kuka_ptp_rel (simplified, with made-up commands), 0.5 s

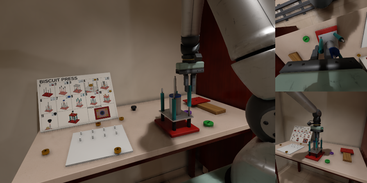R joints -21 23 -47 110 20 55 -23, 476 -134 207, 0 0 -100, 20 98 0, 16. Torso joints 517. Base. Camera -114 316 387, 92 -31 -24, -34 -94 -6

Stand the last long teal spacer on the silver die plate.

PTP_REL {A1 2.72, A2 4.13, A3 2.87, A4 2.62, A5 4.31, A6 -5.74, A7 -3.57}
GRIP(0.0)
